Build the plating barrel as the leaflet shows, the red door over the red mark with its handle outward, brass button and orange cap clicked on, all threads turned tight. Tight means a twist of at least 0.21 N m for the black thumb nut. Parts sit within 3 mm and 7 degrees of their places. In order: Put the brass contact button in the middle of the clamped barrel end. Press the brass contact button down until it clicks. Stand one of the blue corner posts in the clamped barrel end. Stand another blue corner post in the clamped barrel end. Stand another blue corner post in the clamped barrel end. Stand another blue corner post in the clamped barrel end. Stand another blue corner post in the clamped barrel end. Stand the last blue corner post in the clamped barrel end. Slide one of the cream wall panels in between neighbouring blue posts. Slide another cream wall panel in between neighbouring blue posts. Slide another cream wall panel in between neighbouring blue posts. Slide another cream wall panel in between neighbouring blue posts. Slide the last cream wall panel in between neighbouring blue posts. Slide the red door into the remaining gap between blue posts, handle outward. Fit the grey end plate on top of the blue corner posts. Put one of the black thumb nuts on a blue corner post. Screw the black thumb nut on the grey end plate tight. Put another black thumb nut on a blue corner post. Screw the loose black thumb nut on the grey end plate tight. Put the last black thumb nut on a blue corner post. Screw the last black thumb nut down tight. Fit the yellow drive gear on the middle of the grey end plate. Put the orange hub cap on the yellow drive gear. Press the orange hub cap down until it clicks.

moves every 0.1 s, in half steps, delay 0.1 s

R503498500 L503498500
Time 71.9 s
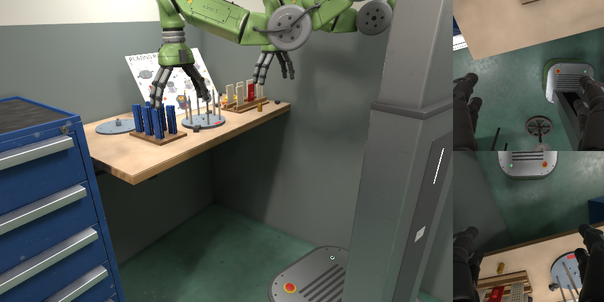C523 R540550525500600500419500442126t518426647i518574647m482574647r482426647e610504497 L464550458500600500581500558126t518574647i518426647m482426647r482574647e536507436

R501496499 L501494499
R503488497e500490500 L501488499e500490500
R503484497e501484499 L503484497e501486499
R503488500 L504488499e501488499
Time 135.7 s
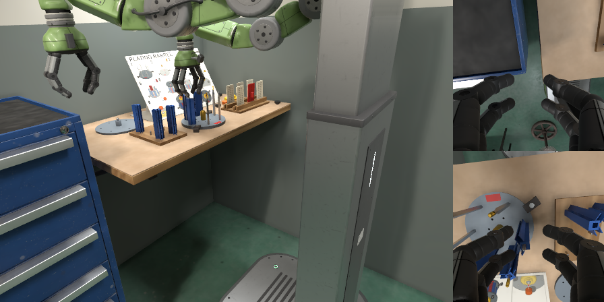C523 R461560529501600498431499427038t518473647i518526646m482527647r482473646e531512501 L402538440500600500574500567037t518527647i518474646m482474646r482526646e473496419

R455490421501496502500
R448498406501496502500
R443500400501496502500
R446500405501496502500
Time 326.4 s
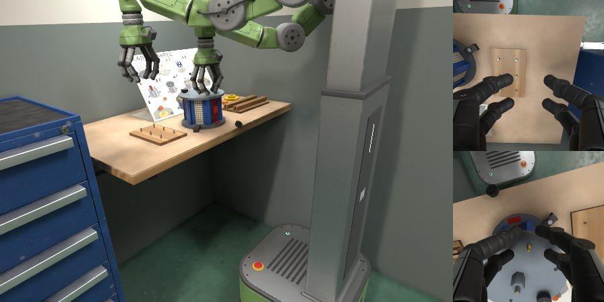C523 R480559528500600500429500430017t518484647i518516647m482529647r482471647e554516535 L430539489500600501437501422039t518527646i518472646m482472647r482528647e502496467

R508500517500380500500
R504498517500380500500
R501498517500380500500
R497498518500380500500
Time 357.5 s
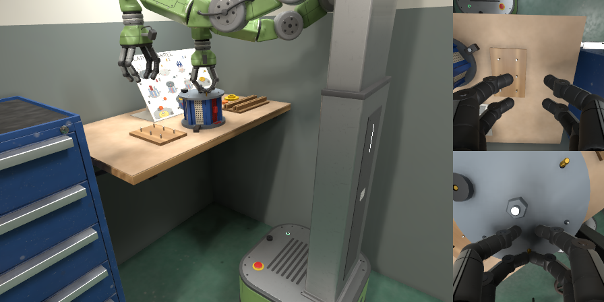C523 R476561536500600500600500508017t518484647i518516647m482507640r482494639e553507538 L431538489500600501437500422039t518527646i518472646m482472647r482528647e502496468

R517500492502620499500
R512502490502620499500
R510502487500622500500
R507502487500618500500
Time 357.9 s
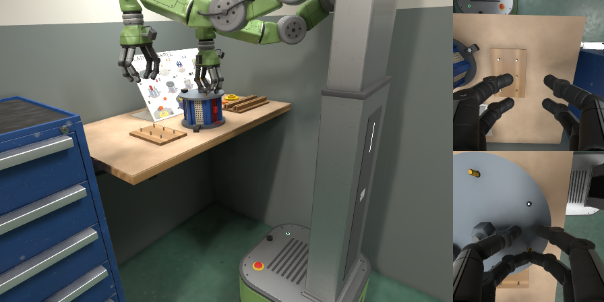C523 R480561535500600500571500430017t518484647i518516647m482507640r482495639e556511537 L431539489500600501437501422039t518527646i518472646m482472647r482528647e502496468

R504502489500596500500
R502502493502570499500
R503500497502540499500
hold
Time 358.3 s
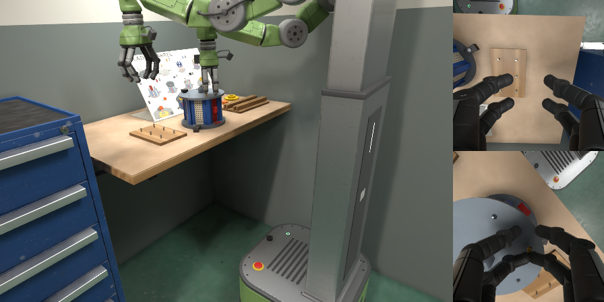C523 R481561532500600500511500401017t518484647i518516647m482507640r482495639e556513537 L430539489500600501437501422039t518527646i518472646m482472647r482528647e502496468

hold
hold
R503502500500518500500
R502502496500542500500
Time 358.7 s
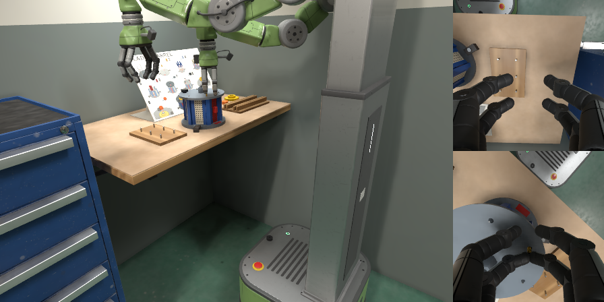C523 R481561532500600500503500400017t518484647i518516647m482507640r482495639e556514536 L430539489500600501437501422039t518527646i518472646m482472647r482528647e502496467

R499500493501568502500
R500500490500586500500
R497500490500594500500
R495500491500594500500
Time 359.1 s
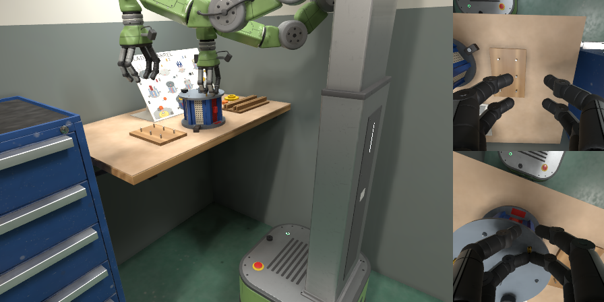C523 R481561530500600500461500408017t518484647i518516647m482507640r482495639e556515536 L430539489500600501437501422039t518527646i518472646m482472647r482528647e502496468

R497500493500578500500
R498500494500558500500
R500500497500532500500
R502500499
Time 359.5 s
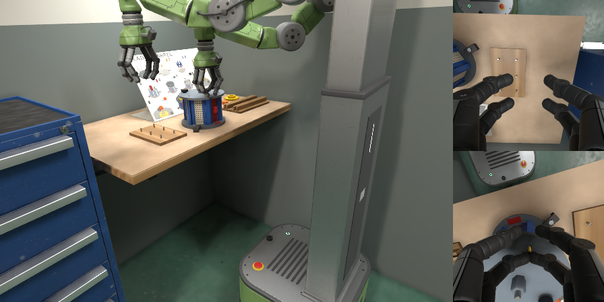C523 R479561528500600500418500443017t518484647i518516647m482507640r482494639e554516535 L430539489500600501437501422039t518527646i518472646m482472647r482528647e502496468

hold
hold
R502500499500518500500
R497500497500538500500
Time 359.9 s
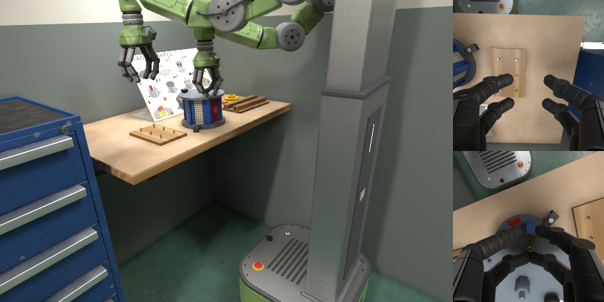C523 R479561528500600500415500447017t518484647i518516647m482507640r482494639e554516535 L430539489500600501437501422039t518527646i518472646m482472647r482528647e502496467

R495500497500562500500
R492500496498578501500
R489500499498588501500
R489500499500588500500
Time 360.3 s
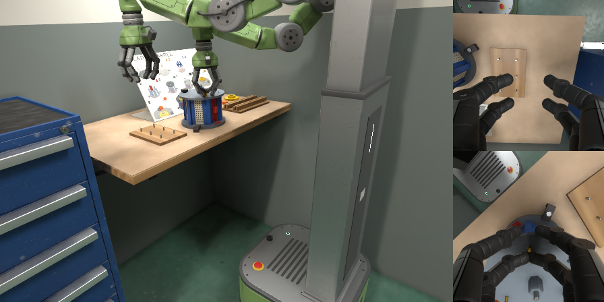C523 R478561527500600500401500484017t518484647i518516647m482506640r482494639e552516535 L430539489500600501437501422039t518527646i518472646m482472647r482528647e502496468

R490500500500572500500
R494500499500552500500
R497500500500528500500
R500500500
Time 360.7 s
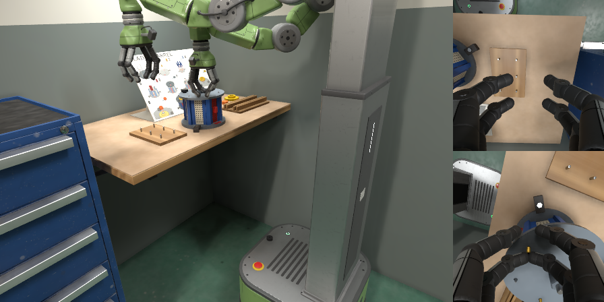C523 R475561528501600500406501535017t518484647i518516647m482506640r482493639e550517535 L430539489500600501437500422039t518527646i518472646m482472647r482528647e502496468

R502500499500502503500
hold
hold
R498500501500528500500
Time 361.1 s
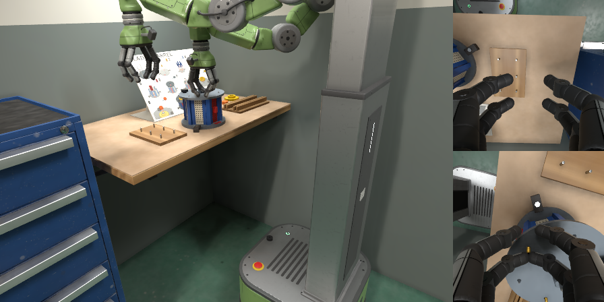C523 R475561528500600500409500541017t518484647i518516647m482506640r482493639e550517535 L430539489500600501437501422039t518527646i518472646m482472647r482528647e502496467

R494500502500554500500
R494500502500544500500
R498500501500518500500
hold
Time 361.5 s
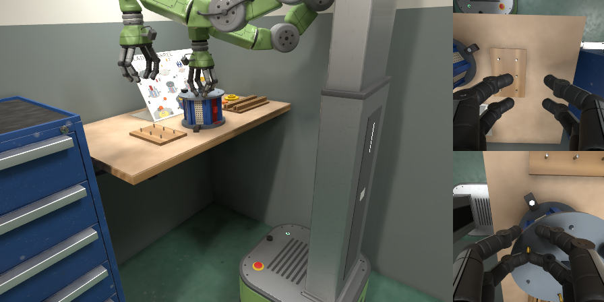C523 R474561528500600500422500562017t518484647i518516647m482506640r482493640e549517535 L430539489500600501437500422039t518527646i518472646m482472647r482528647e502496467

hold
Rm500512501r500488501
Rm500511500r500489500
Rm500510499r500490499
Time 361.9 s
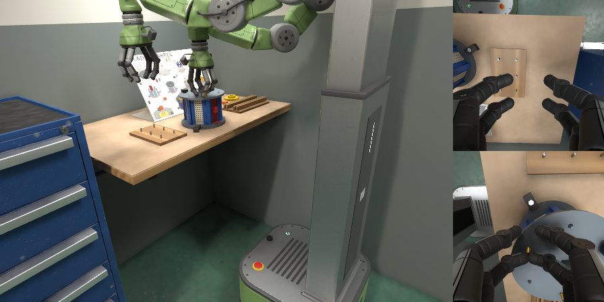C523 R474562528501600500423500564017t518484647i518516647m482507639r482492639e549517535 L430539489500600501437501422039t518527646i518472646m482472647r482528647e502496467

Rm500516503r500484503
Rm500516505r500485505
Rm500511505r500490505
Rm500506504r500495504
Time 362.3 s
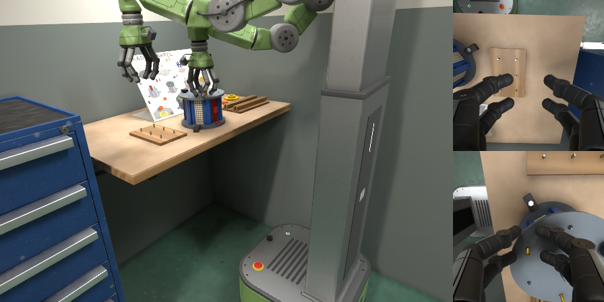C523 R474562528500600500423500563017t518484647i518516647m482526643r482474643e549517535 L430539489500600501437501422039t518527646i518472646m482472647r482528647e502496467

Rm500502503r500498503
hold
hold
R504494499498476501500
R507492497498450501500
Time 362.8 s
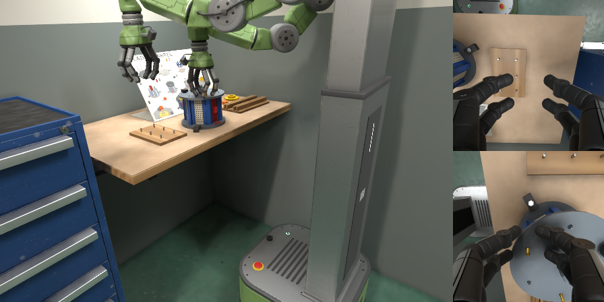C523 R474562528500600500422500562017t518484647i518516647m482530647r482470646e549517535 L430539489500600501437501422039t518527646i518472646m482472647r482528647e502496467

R513494494500420500500
R519498495500396500500
R522498498500384500500
R520498502500382500500
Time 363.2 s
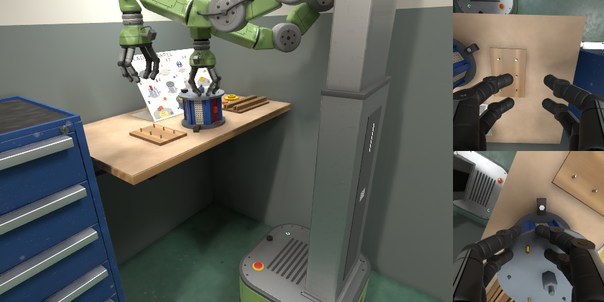C523 R476561527500600500400500505017t518484647i518516647m482530647r482470646e551517535 L430539489500600501437501422039t518527646i518472646m482472647r482528647e502496467

R519500505500382500500
R518500509500382500500
R516500513500382500500
R513498516500382500500
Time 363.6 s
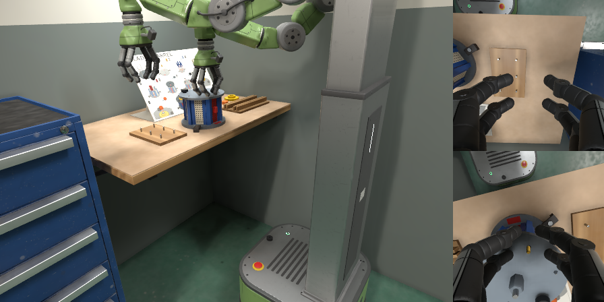C523 R480560528500600500430500429017t518484647i518516647m482530647r482470646e554516535 L430539489500600501437501422039t518527646i518472646m482472647r482528647e502496467

R509498518500382500500
R507500518500382500500
R503500516500382500500
R498500517501382502500
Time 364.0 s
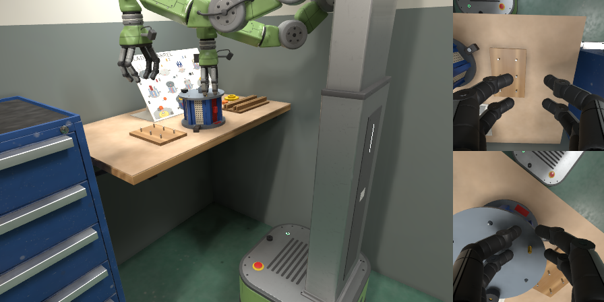C523 R481561532500600500507500400017t518484647i518516647m482530647r482470646e556514536 L430539489500600501437501422039t518527646i518472646m482472647r482528647e502496467

R495502517501382502500
R494504515500386500500
R492504509500404500500
R493502508500430500500
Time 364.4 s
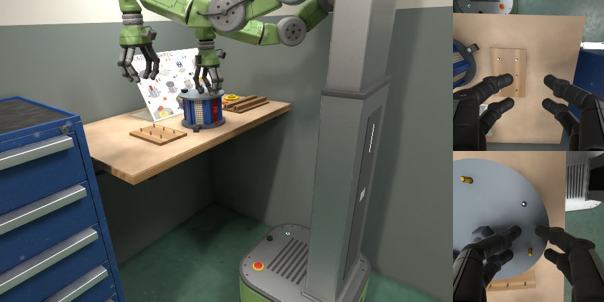C523 R479561535501600500578499437017t518484647i518516647m482530647r482470646e556512537 L430539489500600501437501422039t518527646i518472646m482472647r482528647e502496467

R498502504501462502500
hold
hold
R503498500500500500500
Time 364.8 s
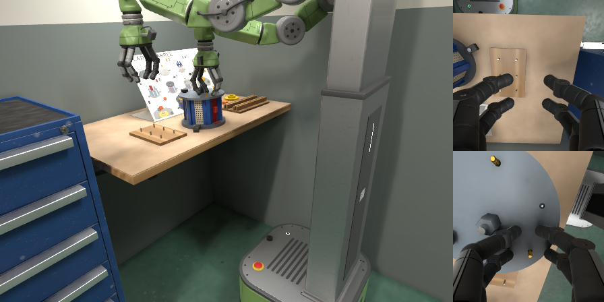C523 R479562536500600500590500457017t518484647i518516647m482529647r482470646e555511537 L430539489500600501437501422039t518527646i518472646m482472647r482528647e502496467

hold
hold
R503496500
R504496499
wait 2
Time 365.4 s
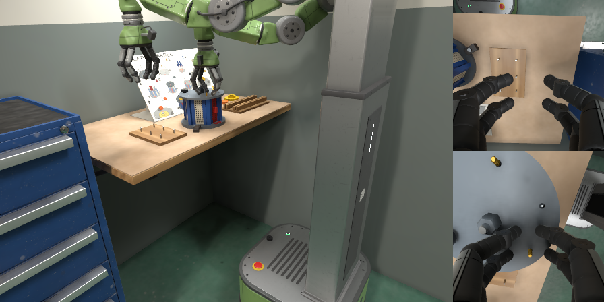C523 R479562536500600500590500457017t518484647i518516647m482529647r482470646e555511537 L430539489500600501437501422039t518527646i518472646m482472647r482528647e502496467

hold
Rm500488501r500511501
Rm500480494r500520494
Rm500480494r500520494
Rm500480492r500520492
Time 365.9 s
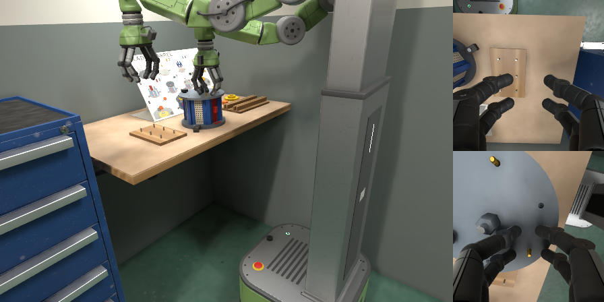C523 R479562535500600500590500457017t518484647i518516647m482521647r482478646e555511537 L430539489500600501437501422039t518527646i518472646m482472647r482528647e502496467

Rm500482491r500518491
Rm500482490r500518490
Rm500482489r500517489
Rr500517489
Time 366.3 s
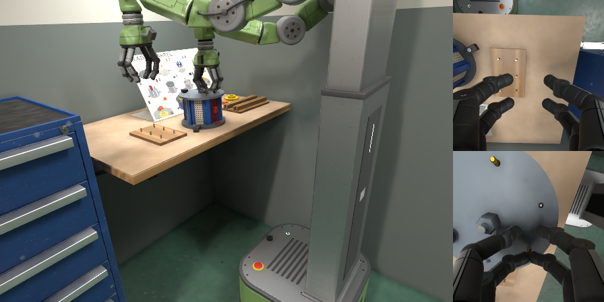C523 R479561535500600500590500457017t518484647i518516647m482507640r482494640e555511537 L430539489500600501437501422039t518527646i518472646m482472647r482528647e502496467

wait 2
R504500499500520500500
R507500497500542500500
R509500492500568500500
R511500491500586500500
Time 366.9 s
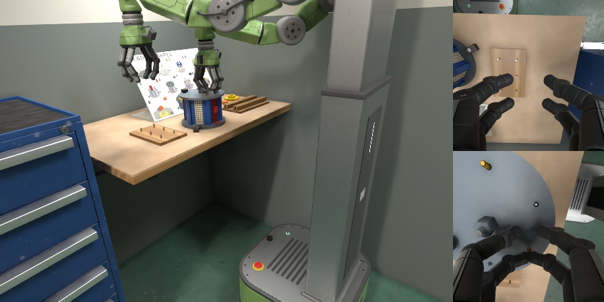C523 R479561535500600500584500445017t518484647i518516647m482507640r482494640e555511537 L430539489500600501437501422039t518527646i518472646m482472647r482528647e502496467

R510500487500596500500
R507500487500594500500
R506500488500578500500
R504500492500558500500
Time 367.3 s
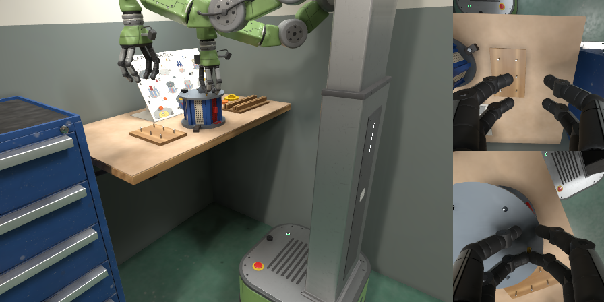C523 R481561533500600500535500406017t518484647i518516647m482507640r482494639e556514537 L430539489500600501437501422039t518527646i518472646m482472647r482528647e502496468

R503500495500532500500
hold
hold
hold
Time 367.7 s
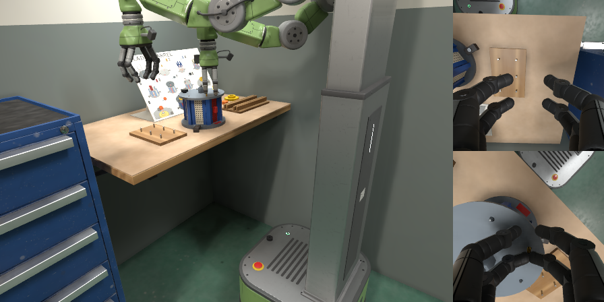C523 R481561532500600500508500400017t518484647i518516647m482506640r482494639e557515536 L430539489500600501437501422039t518527646i518472646m482472647r482528647e502496468

R503500497500520500500
R502500493500542500500
R500500490500568500500
R497500487500586500500
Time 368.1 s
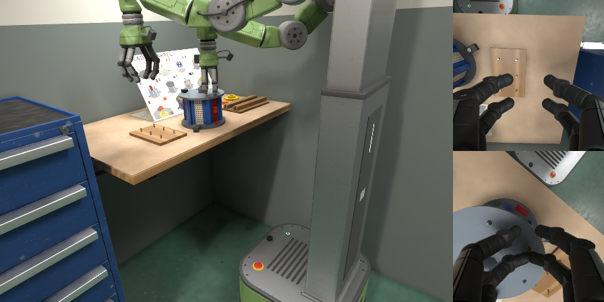C523 R481561531500600500494500400017t518484647i518516647m482507640r482494639e556515536 L430539489500600501437501422039t518527646i518472646m482472647r482528647e502496467

R496500485500594500500
R494500487500594500500
R494500489499578498500
R497500493500556500500
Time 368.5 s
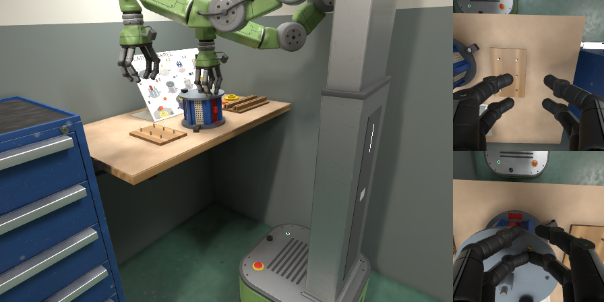C523 R480561529500600501436500423017t518484647i518516647m482506640r482494640e555516535 L430539489500600501437500422039t518527646i518472646m482472647r482528647e502496468

R499500496498530501500
R500500497498512501500
hold
hold
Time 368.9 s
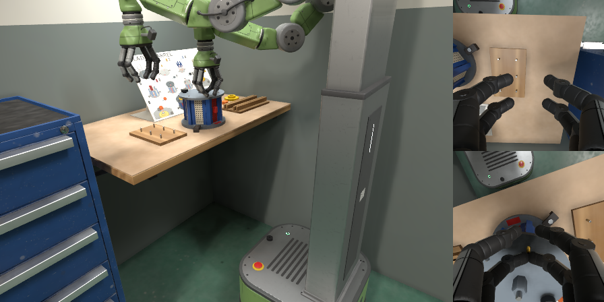C523 R479561528500600500417500444017t518484647i518516647m482506640r482493640e554517535 L430539489500600501437501422039t518527646i518472646m482472647r482528647e502496467

R499500496500518500500
R496500495500540500500
R491500495500566500500
R488500494500584500500
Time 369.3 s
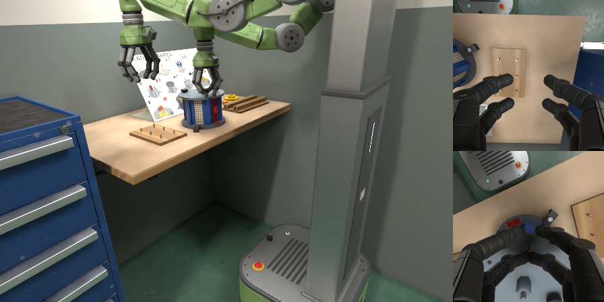C523 R479561528500600500410500456017t518484647i518516647m482506640r482493640e553517535 L430539489500600501437500422039t518527646i518472646m482472647r482528647e502496467

R488500497500594500500
R486500498498594501500
R488500502498578501500
R491500502498556501500
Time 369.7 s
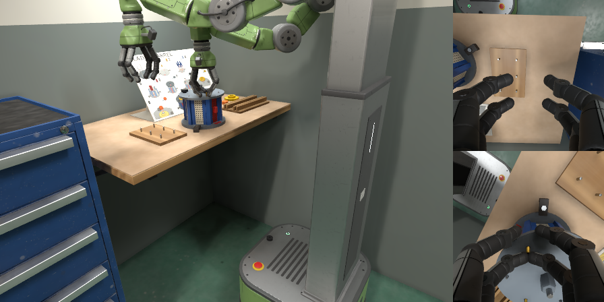C523 R476561527501600500402501517017t518484647i518516647m482505639r482493640e550517535 L430539489500600501437500422039t518527646i518472646m482472647r482528647e502496467

R496500501500530500500
R497500500
hold
R499500498500500503500
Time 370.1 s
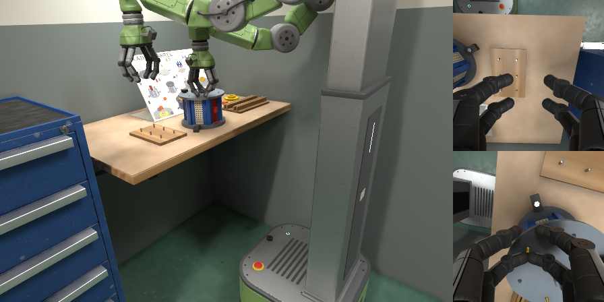C523 R475561528501600500410501543017t518484647i518516647m482505639r482493640e549517535 L430539489500600501437500422039t518527646i518472646m482472647r482528647e502496468

hold
hold
R496500501500526500500
R493500503500550500500
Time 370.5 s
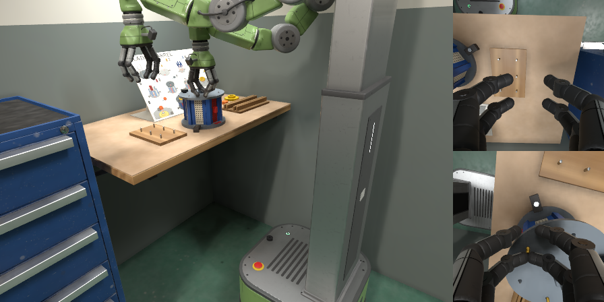C523 R475561528500600500410500544017t518484647i518516647m482505639r482493640e549517535 L431538489500600501437500422039t518527646i518472646m482472647r482528647e502496468

R493500503500540500500
hold
hold
hold
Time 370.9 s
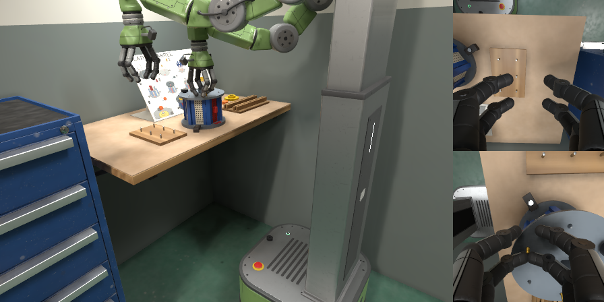C523 R474561528501600500423501564017t518484647i518516647m482505639r482493640e548517535 L430539489500600501437500422039t518527646i518472646m482472647r482528647e502496468

Rm500514503r500488501
Rm500513502r500489500
Rm500513502r500490499
Rm500515503r500485502
Rm500516504r500484505
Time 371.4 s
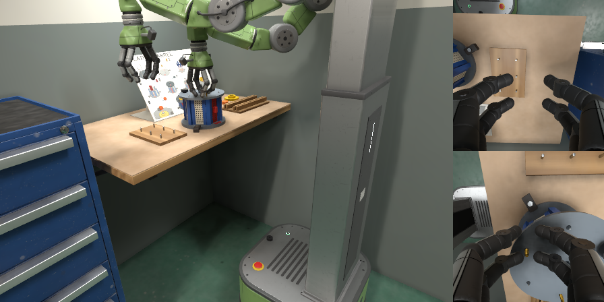C523 R473562528501600500423500564017t518484647i518516647m482516641r482484640e548517535 L430539489500600501437501422039t518527646i518472646m482472647r482528647e502496467

Rm500512504r500490505
Rm500506503r500496504
Rr500499503
R503498500
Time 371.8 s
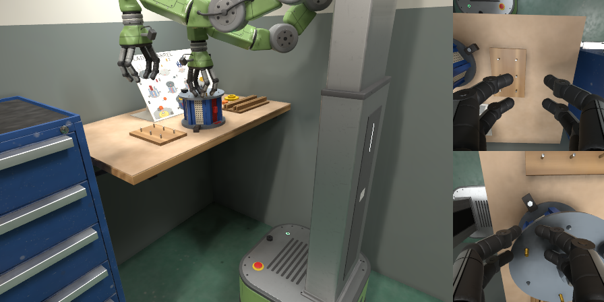C523 R473562528501600500423500564017t518484647i518516647m482530645r482471644e548517535 L430538489500600501437501422039t518527646i518472646m482472647r482528647e502496467

hold
hold
hold
R506496498498478501500
R511492494498450501500
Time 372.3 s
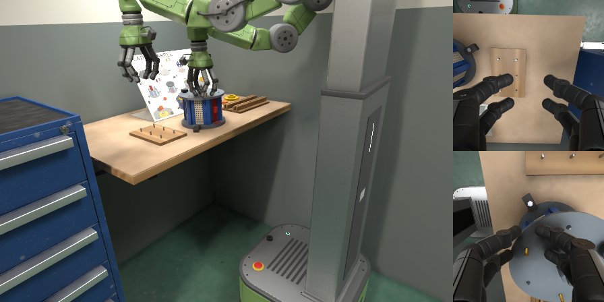C523 R474561528501600500422500563017t518484647i518516647m482530646r482470647e548517535 L430539489500600501437501422039t518527646i518472646m482472647r482528647e502496467

R516492495500418500500
R519496495500396500500
R519500498500384500500
R520500502500382500500
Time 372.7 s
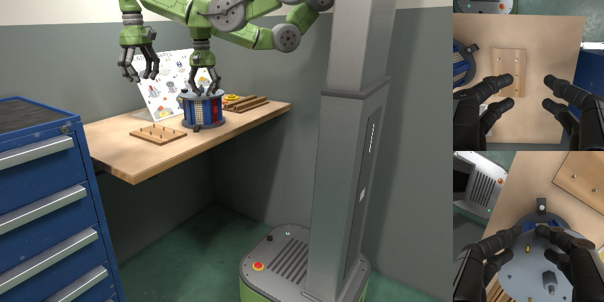C523 R476560527500600500400500506017t518484647i518516647m482530646r482470647e550517535 L430539489500600501437501422039t518527646i518472646m482472647r482528647e502496467

R521500507500382500500
R518498509500382500500
R516498513500382500500
R514498514500382500500
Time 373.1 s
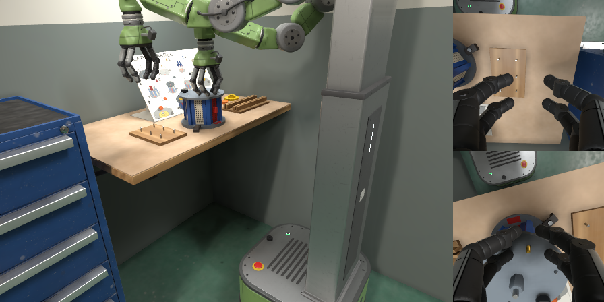C523 R480560528500600500429500429017t518484647i518516647m482530646r482470647e554517535 L430539489500600501437501422039t518527646i518472646m482472647r482528647e502496467

R511500517500382500500
R507500518500382500500
R501500517500382500500
R498500517500382500500
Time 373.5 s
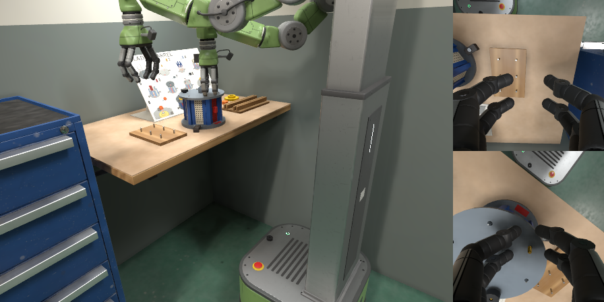C523 R481561532500600500506500400017t518484647i518516647m482530646r482470647e556515536 L430539489500600501437501422039t518527646i518472646m482472647r482528647e502496467

R495502517500382500500
R493502513500384500500
R493504511501404502500
R495504507500430503500
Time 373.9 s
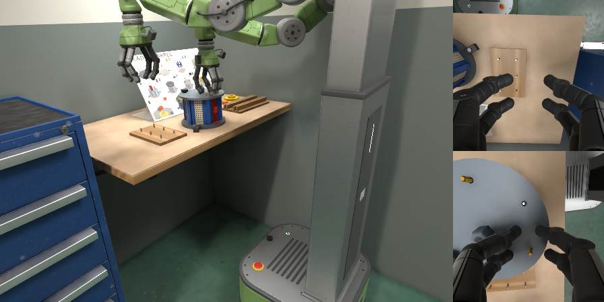C523 R479561535501600500578499437017t518484647i518516647m482530646r482470647e555512537 L430539489500600501437501422039t518527646i518472646m482472647r482528647e502496467

R498502504500464500500
R501500502500486500500
hold
hold
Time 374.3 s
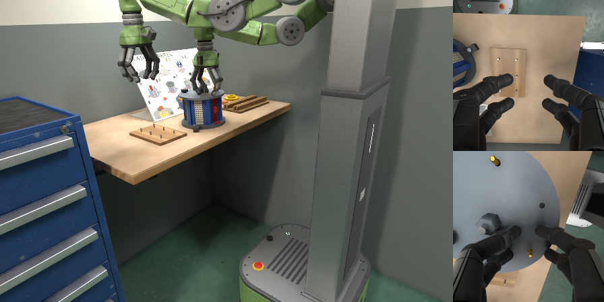C523 R478562536500600500590500457017t518484647i518516647m482530646r482470647e554512537 L430539489500600501437501422039t518527646i518472646m482472647r482528647e502496467

R504496499
hold
R504496499
hold
hold
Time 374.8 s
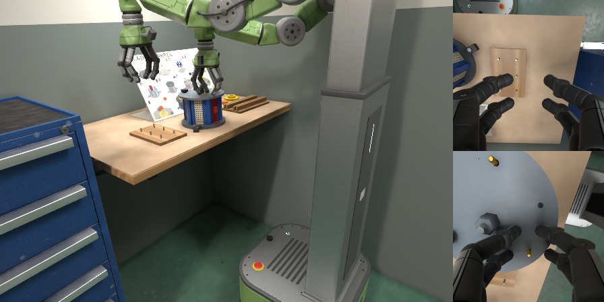C523 R479562535500600500590500457017t518484647i518516647m482530646r482470647e555512537 L430539489500600501437501422039t518527646i518472646m482472647r482528647e502496467

hold
Rm500489502r500511501
Rm500480494r500520494
Rm500480494r500520494
Rm500480492r500520492
Rm500482491r500518491
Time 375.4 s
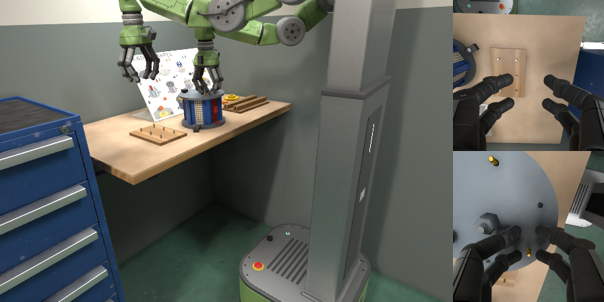C523 R479562535500600500590500457017t518484647i518516647m482514643r482486643e555512537 L430539489500600501437501422039t518527646i518472646m482472647r482528647e502496467

Rm500482490r500518490
Rm500483489r500517489
Rm500483489
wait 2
R506500501500520500500
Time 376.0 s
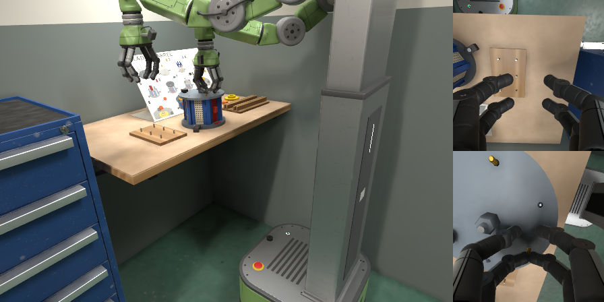C523 R479561535500600500590500457017t518484647i518516647m482506640r482494640e555512537 L430539489500600501437501422039t518527646i518472646m482472647r482528647e502496467

R509500498500542500500
R511500494500568500500
R511500491500586500500
R510500487500596500500
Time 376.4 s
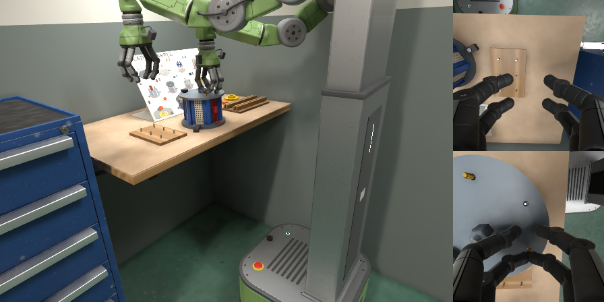C523 R480561534500600500570500428017t518484647i518516647m482506640r482494640e556513537 L430539489500600501437501422039t518527646i518472646m482472647r482528647e502496467

R507500487500594500500
R506500488500578500500
R504500492500558500500
R503500495500532500500
